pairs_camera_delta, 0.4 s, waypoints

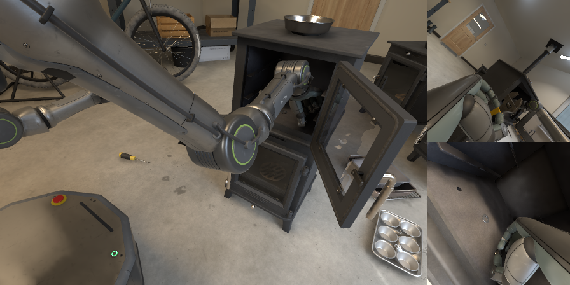R 319 -71 811, 37 81 46, 39 -59 71, 5, tips 22 39 127, 22 71 129, 7 53 90, -11 48 81, -25 48 72. L -159 -193 800, 81 37 -46, -58 60 -55, 4, tips 20 -39 129, 22 -68 130, 8 -53 74, -12 -52 66, -26 -50 60. Camera 921, 3 -81 -59

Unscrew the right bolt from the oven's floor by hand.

R: position x=+0 y=+0 z=+0 grip=-5 thumb thumb_x=-2 thumb_y=+10 thumb_z=-3 index index_x=+1 index_y=-10 index_z=-3 middle middle_x=+0 middle_y=+0 middle_z=-1 ring ring_x=+0 ring_y=+0 ring_z=+0 little little_x=+0 little_y=+0 little_z=+0 | L: position x=+0 y=+0 z=+0 grip=-4 thumb thumb_x=+3 thumb_y=-24 thumb_z=-14 index index_x=+6 index_y=+24 index_z=-19 middle middle_x=+0 middle_y=+1 middle_z=+1 ring ring_x=+0 ring_y=+0 ring_z=+0 little little_x=+1 little_y=+1 little_z=+1
